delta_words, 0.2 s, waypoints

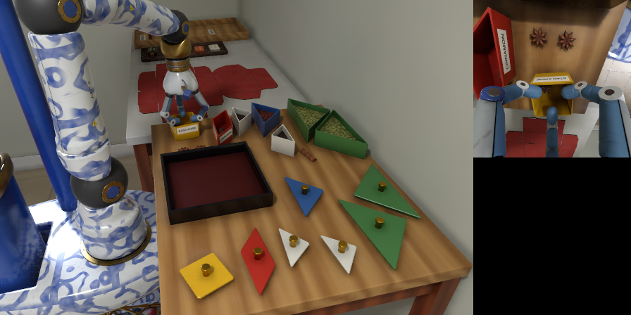R -153 476 885, 0 100 1, -98 0 20, 34, tips 0 -26 133, 21 12 132, -21 12 132. Base. Camera 1384, -1 56 83, 100 2 0

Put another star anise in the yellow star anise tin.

R open 3t500499500i501500500m498501500 B500500500
